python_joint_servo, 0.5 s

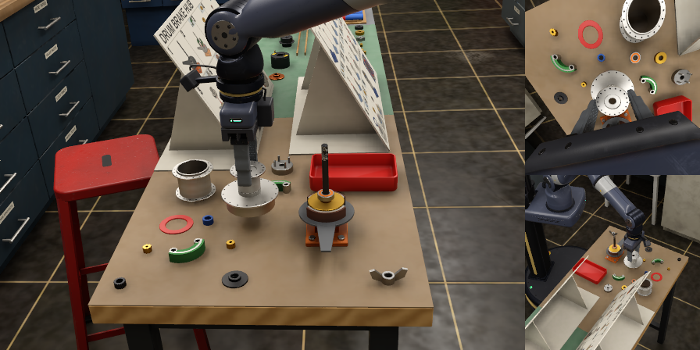R joints 34 54 56 0 69 -14, 543 -332 100, 1 -1 -100, -35 -94 1, 55. Torso joints 518. Camera 682 545 573, -16 -86 -48, -97 22 -7
arm.servo_j([0.601, 0.946, 0.983, -0.004, 1.200, -0.246])
arm.gripper.move(0.055)
torso.move(0.518)

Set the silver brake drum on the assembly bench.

arm.servo_j([0.601, 0.994, 1.007, -0.003, 1.127, -0.247])
arm.gripper.move(0.046)
